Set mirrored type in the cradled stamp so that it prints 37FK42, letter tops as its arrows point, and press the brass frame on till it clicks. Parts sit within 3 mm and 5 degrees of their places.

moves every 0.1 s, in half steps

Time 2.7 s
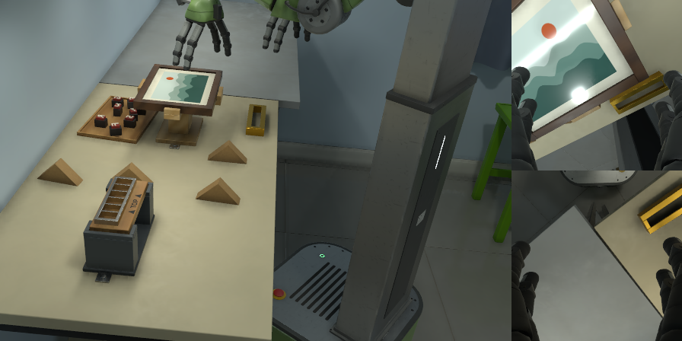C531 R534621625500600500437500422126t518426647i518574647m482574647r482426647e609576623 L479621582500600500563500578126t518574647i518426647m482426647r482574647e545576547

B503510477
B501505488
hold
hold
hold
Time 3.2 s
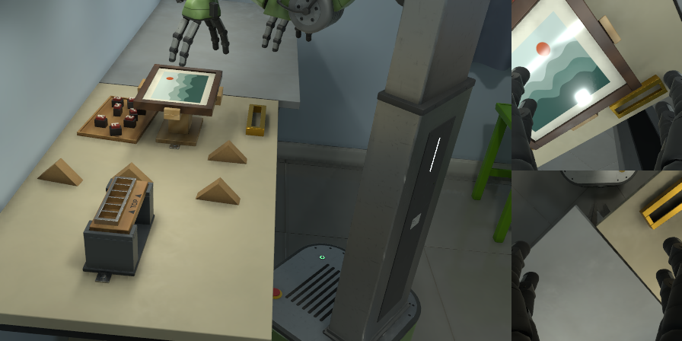C531 R535621626500600500434500425126t518426647i518574647m482574647r482426647e609576621 L477621586500600500566500575126t518574647i518426647m482426647r482574647e542576548

hold
hold
R500500500 L499500499t500499500i500501500m500501500r500499500
R501500507500504500500 L490500498503496503500t500494500i500506500m500506500r500494500
R505498517500508500500 L477500496507490507500t500488500i500512500m500512500r500488500
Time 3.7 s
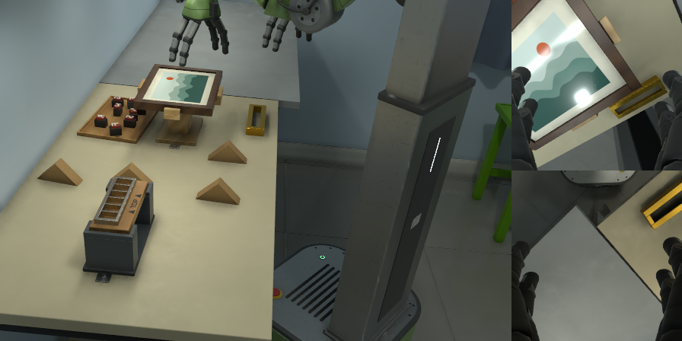C531 R535621627500600500433500426126t518426647i518574647m482574647r482426647e609576621 L477621586499600500566500576126t518572647i518428647m482428647r482572647e542577548

R510498534500514500500 L458502493511480515500t500489500i500512500m500512500r500488500
R514500550500520500500 L440506491513470520500t500491500i500511500m500511500r500489500
R517500566500526500500 L415508491516460526500t500494500i500511500m500511500r500489500
R520500574500530500500 L400508489514452530500t500495500i500511500m500511500r500489500
R521500570503528500500 L394508489512450527500t500495500i500511500m500511500r500489500
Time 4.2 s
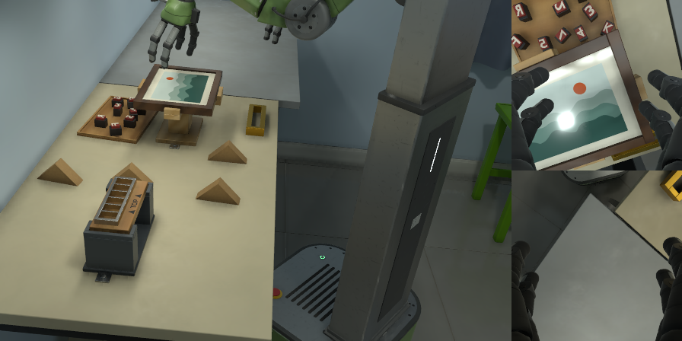C531 R538621642500600499419500441126t518426647i518574647m482574647r482426647e610576620 L457623584479597509540500592095t518557647i518447647m482447647r482553647e539581549

R520498557503522500500 L397510492506450521500t500493500i500504500m500504500r500496500
R514498539501516499500 L400508495501448507500t500492500i500504500m500504500r500496500
R509500522501510499500 L404508496499448496500t500499500
R505500512 L414512495499452490500t500499500i500509500m500509500r500491500
L431518496500460489500i500501500m500501500r500499500
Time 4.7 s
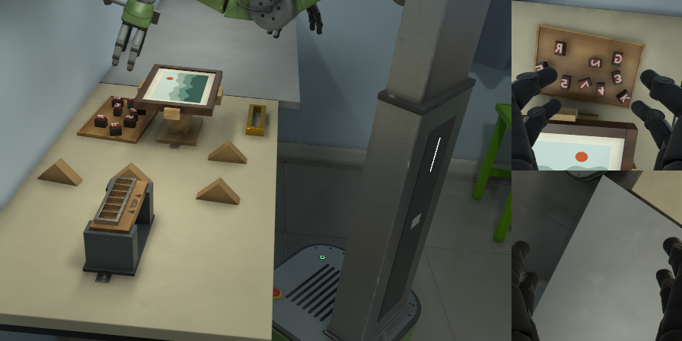C531 R541621652501600500412501452126t518426647i518574647m482574647r482426647e609576621 L430627582474597499494500600081t518551647i518454647m482454647r482546647e518578556

L455518498502472490500i500501500m500501500r500499500
L476514498502482493500t500496500i500497500m500497500r500503500
L493506498
L500500500
hold
